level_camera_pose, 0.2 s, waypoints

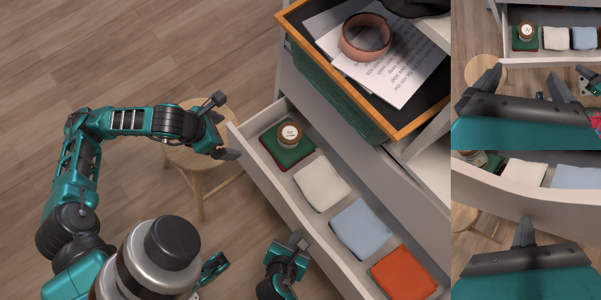R 119 1029 183, 34 67 66, 89 0 -46, 0. L -51 851 391, 49 84 21, 39 0 -92, 94. Camera 1721, -6 92 39, 100 6 0
R530757296534567566589500454000 L487713348549584521539500408094

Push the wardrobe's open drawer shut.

R538757301534567566589500454000
